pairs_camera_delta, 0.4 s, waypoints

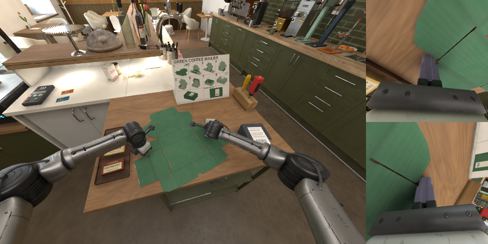R 152 25 751, 3 -8 100, 3 -100 -8, 0. L -203 159 640, 0 66 75, 81 44 -39, 0. Base. Head -4 49. Camera 1497, 0 -66 -75

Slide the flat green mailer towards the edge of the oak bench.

R: position x=+28 y=+42 z=-32 rotation rx=-0.9 ry=+4.9 rz=+6.2 grip=+1 | L: position x=+15 y=+11 z=-7 rotation rx=+0.0 ry=+6.6 rz=+7.9 grip=+1 | base forward=+0 left=+0 turn_left=+0.0
